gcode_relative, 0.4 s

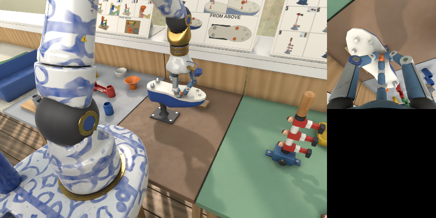R 456 -45 167, 0 0 -100, -55 84 0, 14, tips 0 -15 147, 13 8 147, -13 7 147. Base. Camera -114 -328 589, 67 42 -61, 49 -87 -7

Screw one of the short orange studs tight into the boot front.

G91 G1 X0.4 Y-0.2 Z0.0 A0.0 B0.0 C-4.8 S0.0
M100 (thumb) 0.0 10.9 -7.2
M100 (index) -14.8 -8.1 -11.2
M100 (middle) 14.6 -8.6 -11.1
